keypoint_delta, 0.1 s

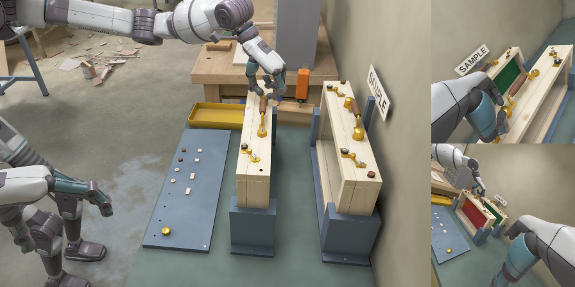R -281 436 361, 27 96 11, 90 -29 33, 119, tips 21 -14 152, 30 130 154, 6 130 155. L 113 511 863, -1 100 0, -83 -1 56, 2, tips 23 -42 134, 27 -76 136, 8 -54 93. Base. Camera 783, -4 62 79, 100 6 0

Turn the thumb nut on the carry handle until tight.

R500501499t500500500 L498500500502501490500501509t501499499i500500499m500499500 B500500500
